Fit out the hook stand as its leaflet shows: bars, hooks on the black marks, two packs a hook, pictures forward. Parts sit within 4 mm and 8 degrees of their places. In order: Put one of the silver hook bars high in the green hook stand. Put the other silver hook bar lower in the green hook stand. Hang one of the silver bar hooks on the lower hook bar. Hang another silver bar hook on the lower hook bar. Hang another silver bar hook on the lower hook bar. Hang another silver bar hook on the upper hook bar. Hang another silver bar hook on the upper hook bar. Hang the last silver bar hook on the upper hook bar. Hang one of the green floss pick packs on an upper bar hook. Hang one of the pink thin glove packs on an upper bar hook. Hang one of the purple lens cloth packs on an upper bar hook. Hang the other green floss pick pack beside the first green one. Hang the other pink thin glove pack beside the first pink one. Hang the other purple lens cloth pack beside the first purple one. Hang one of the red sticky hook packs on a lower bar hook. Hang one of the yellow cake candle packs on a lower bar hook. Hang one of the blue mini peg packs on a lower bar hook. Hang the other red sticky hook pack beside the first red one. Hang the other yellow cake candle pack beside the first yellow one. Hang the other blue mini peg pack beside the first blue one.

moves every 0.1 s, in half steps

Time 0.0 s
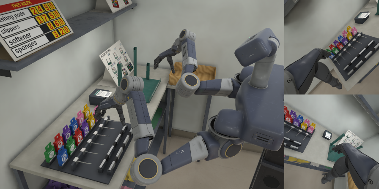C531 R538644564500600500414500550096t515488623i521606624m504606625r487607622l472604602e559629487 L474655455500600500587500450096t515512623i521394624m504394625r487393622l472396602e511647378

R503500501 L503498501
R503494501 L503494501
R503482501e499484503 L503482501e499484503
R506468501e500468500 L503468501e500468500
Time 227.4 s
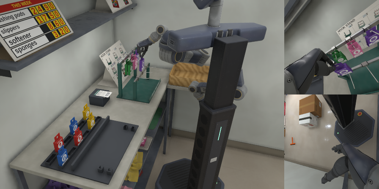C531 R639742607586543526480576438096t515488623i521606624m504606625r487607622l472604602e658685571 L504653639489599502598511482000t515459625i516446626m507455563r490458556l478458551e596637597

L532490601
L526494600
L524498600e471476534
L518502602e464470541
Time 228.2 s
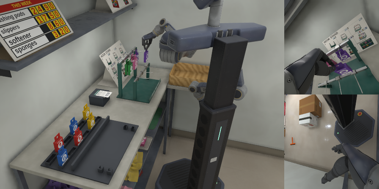C531 R639742607586543526480576438096t515488623i521606624m504606625r487607622l472604602e658685571 L512656686489599501598511483000t515459625i516446626m507455563r490458556l478458551e579630613

L485532523
L492518506
hold
L499500496
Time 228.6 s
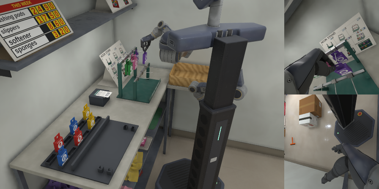C531 R639742606586543526480576438096t515488623i521606624m504606625r487607622l472604602e658685571 L510661689489599502598511482000t515459625i516446626m507455563r490458556l478458551e576631614

hold
hold
hold
L497498497
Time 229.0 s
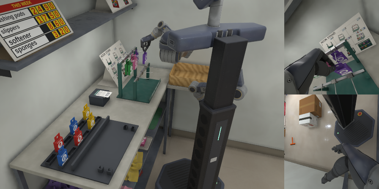C531 R639742607587543526480576438096t515488623i521606624m504606625r487607622l472604602e658685571 L510661689489599502598511482000t515459625i516446626m507455563r490458556l478458551e576631614

L496498495
hold
hold
hold
L492500499504498499500
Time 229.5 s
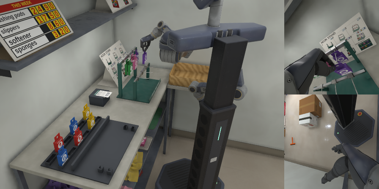C531 R639742607586543526480576438096t515488623i521606624m504606625r487607622l472604602e658685571 L510661689489599502598511482000t515459625i516446626m507455563r490458556l478458551e576631614

L483500501506498498500
L478500502
L481500503502500499500
L481504503
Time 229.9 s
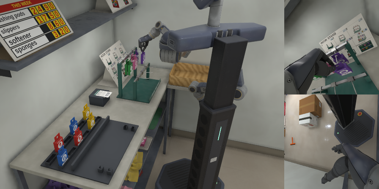C531 R639742607586543526480576438096t515488623i521606624m504606625r487607622l472604602e658685571 L506661690490599504598511483000t515459625i516446626m507455563r490458556l478458551e574631615

L477506504
L471504506
L467502507
L474502503502502499500e482490510
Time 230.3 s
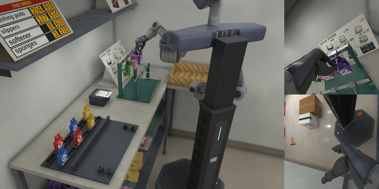C531 R639742607586543526480576438096t515488623i521606624m504606625r487607622l472604602e658685571 L500663692490599505598510483000t515459625i516446626m507455563r490458556l478458551e569631617

L484504500500504497500
L494502499
hold
hold
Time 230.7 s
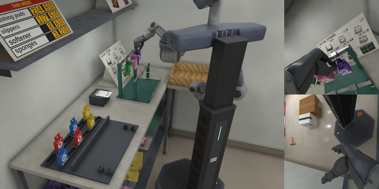C531 R639742606587543526480576438096t515488623i521606624m504606625r487607622l472604602e658685571 L498663693492600505598509482000t515459625i516446626m507455563r490458556l478458551e568630618

hold
hold
hold
hold
Lt501493498i501507498r500499500
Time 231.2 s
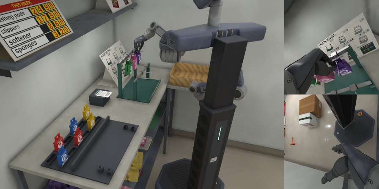C531 R639742607587543526480576438096t515488623i521606624m504606625r487607622l472604602e658685571 L498663693491600505598509482000t515459625i516446626m507455563r490458556l478458551e568630618

Lt500498499i500502499
L500498497t500501500i500499500r500501500
Lt500502500i500498500r500501500
Lt500503500i499497500
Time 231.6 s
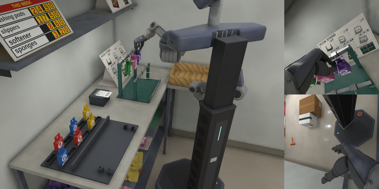C531 R639742607587543526480576438096t515488623i521606624m504606625r487607622l472604602e658685571 L498663693491600505598509482000t515460625i516445626m507455563r490458556l478458551e568630618

Lt500504500i499496500
Li499497500m500500501r500500501l500500501
Li500499500m500502504r500500503l500502504
L500498497m500501504r500501504l500501503
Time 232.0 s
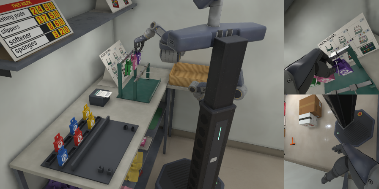C531 R639742607586543526480576438096t515488623i521606624m504606625r487607622l472604602e658685571 L498663693491600505598509482001t514464625i516442626m507456564r490458557l478459552e568630618

L500490497m500501507r500501507l501502505
L500482497l500500503
L500478497m499499504r500500504l500500503
L500474497500502500500m499500502r500500502l500500502
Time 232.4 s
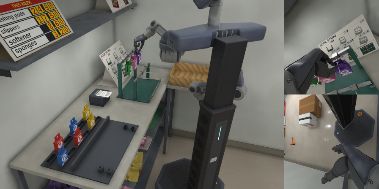C531 R639742607587543526480576438096t515488623i521606624m504606625r487607622l472604602e658685571 L498660693491600505598509482000t515464625i516442626m507456571r490459564l478460557e568628618

L502468496500504500500m500500502r500500502l501501503
L504462492500506500500t501503500i500497500m500500502l501501502
L507458486498516501500t500510500i499490500m500500502
L509456482497524503500e526480494
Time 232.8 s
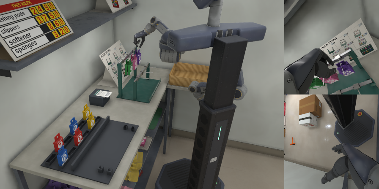C531 R639742607587543526480576438096t515488623i521606624m504606625r487607622l472604602e658685571 L499652692491600505596510475005t515467625i516439626m506456574r490459566l479461560e570625618

L510460481496530501500
L509468477494534502500
L505478475495534504500
L502486477495534504500
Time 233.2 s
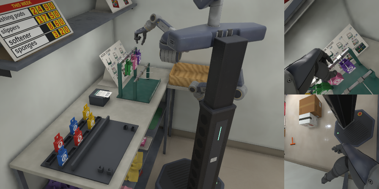C531 R639742606587543526480576438096t515488623i521606624m504606625r487607622l472604602e658685571 L501646688491600503588510454014t515474625i515433626m506456574r490459566l479461560e576622616

L499494477495536504500
L499498477497536503500e519482492
L499502477497534503500
L496506477495534504500
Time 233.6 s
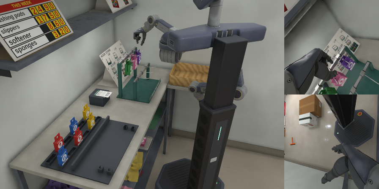C531 R638743607587543526480576438096t515488623i521606624m504606625r487607622l472604602e658685571 L501645683489599503573510432015t515474625i515432626m506456574r490459566l479461560e580619614

L495510478495536504500
L495512478495536504500
L493514480494534502500
L493516480494534502500
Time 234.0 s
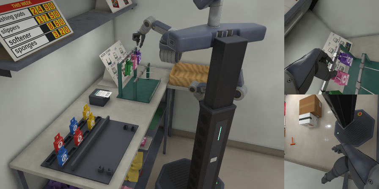C531 R639742606587543526480576438096t515488623i521606624m504606625r487607622l472604602e658685571 L499647679487599503551509415015t515474625i515432626m506456574r490459566l479461560e580618614

L492518481495536504500e484492508
L492518481497536503500e482490510
L492518481497536503500e476490512
L492518481495534504500
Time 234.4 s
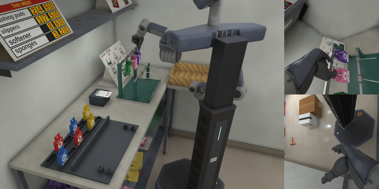C531 R639743606586543526480576438096t515488623i521606624m504606625r487607622l472604602e658685571 L498652675486599504523507403015t515474625i515432626m506456574r490459566l479461560e576616616

L492514484495534504500
L492516484494536502500
L493512485496536501500
L491508486497534503500
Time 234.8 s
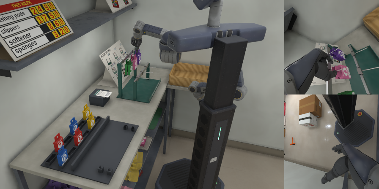C531 R639742607587543526480576438096t515488623i521606624m504606625r487607622l472604602e658685571 L496655672484599504495504400015t515474625i515432626m506456574r490459566l479461560e570616619

L493504488497532503500e468490511
L495502491496528501500
L498498494496520501500
L498498494498514501500
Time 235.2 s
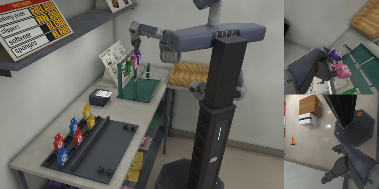C531 R638742606587543526480576438096t515488623i521606624m504606625r487607622l472604602e658685571 L494656671484599505475500403015t515474625i515432626m506456574r490459566l479461560e564615621

L499498496498508501500
hold
hold
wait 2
L503500497
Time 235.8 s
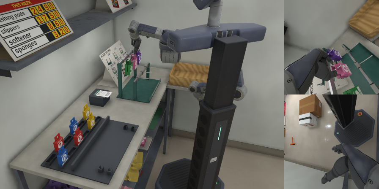C531 R639742606587543526480576438096t515488623i521606624m504606625r487607622l472604602e658685571 L494656670483598505471500404015t515474625i515432626m506456574r490459566l479461560e563615621

hold
hold
hold
L500514497506498498500
L502526496509498498500
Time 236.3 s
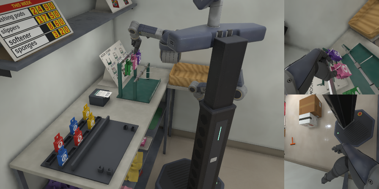C531 R639742606587543526480576438096t515488623i521606624m504606625r487607622l472604602e658685571 L495657670484599506472501404015t515474625i515432626m506456574r490459566l479461560e564615621

L503528497507500499500
L502524499
L497516500
L494510499
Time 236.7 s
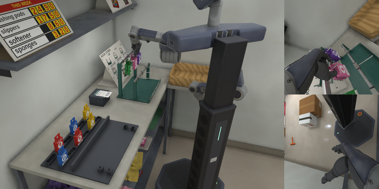C531 R639742606587543526480576438096t515488623i521606624m504606625r487607622l472604602e658685571 L495663671484598509472504404015t515474625i515432626m506456574r490459566l479461560e564619621

L494504499
L496500498
hold
L503492497
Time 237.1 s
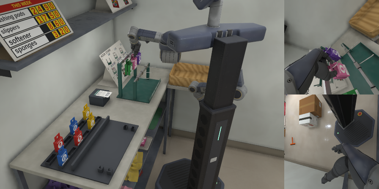C531 R638742606587543526480576438096t515488623i521606624m504606625r487607622l472604602e658685571 L494664671484598509472504404015t515474625i515432626m506456574r490459566l479461560e563619621

L503480497e503482500
L502468496
L500462497
L500462497
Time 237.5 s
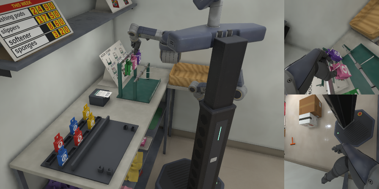C531 R639742606587543526480576438096t515488623i521606624m504606625r487607622l472604602e658685571 L494658671484598509472505404015t515474625i515432626m506456574r490459566l479461560e563615621

L500476497
hold
hold
hold
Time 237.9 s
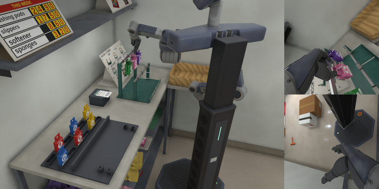C531 R638742606587543526480576438096t515488623i521606624m504606625r487607622l472604602e658685571 L494655671484598509472504404015t515474625i515432626m506456574r490459566l479461560e563614621

L496494483500496500500
L492488462500490500500t500495500i500505500
L484480440501484502500t501493499i501506499m500500499r500500499l500500499
L477478423501478502500t500495499i500504499m500501500r500501500l500501500e513490497
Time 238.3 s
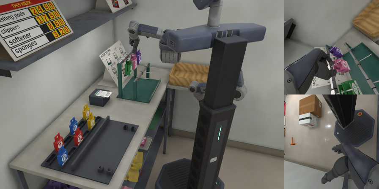C531 R639742607587543526480576438096t515488623i521606624m504606625r487607622l472604602e658685571 L491652661483598508481505402007t515469624i516437625m506456574r490459566l479461559e565614621

L471482409501470502500t500498500m500500501l500500501e510488497
L466490400501468502500m500500501l500500501
L462498399500466503500
L459504401500464503500
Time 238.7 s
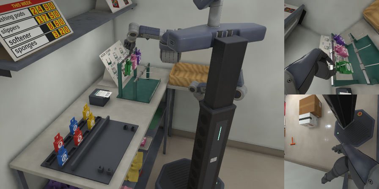C531 R639742606587543526480576438096t515488623i521606624m504606625r487607622l472604602e658685571 L483650639480598505507506400006t515468625i515437625m506457575r490460566l479461560e565613620

L458512402500464503500r500499500e482508507
L458518402500464503500e480508507
L456524404500464503500e467514507
L455528405500464503500e460516508
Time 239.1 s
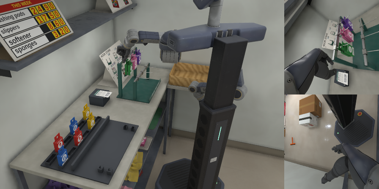C531 R639742606587543526480576438096t515488623i521606624m504606625r487607622l472604602e658685571 L473655618477597499534507406006t515468625i515437625m506457575r490459566l479461560e560615622

L456532407500466503500e454518507
L457534408500468503500e448520507
L456536409500468503500e440524503
L454538411500468503500e435524500
